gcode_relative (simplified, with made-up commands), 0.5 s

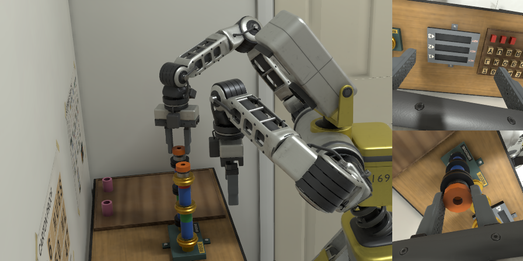R 427 -97 268, 0 0 -100, -97 24 0, 36. L 305 245 322, 0 0 -100, 0 100 0, 110. Base. Camera 363 1465 945, 1 -93 -37, -100 1 -5

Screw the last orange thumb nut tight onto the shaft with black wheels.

T1 G91 G1 X-0.3 Y0.0 Z-0.1 A0.0 B0.0 C-5.0 S48.9
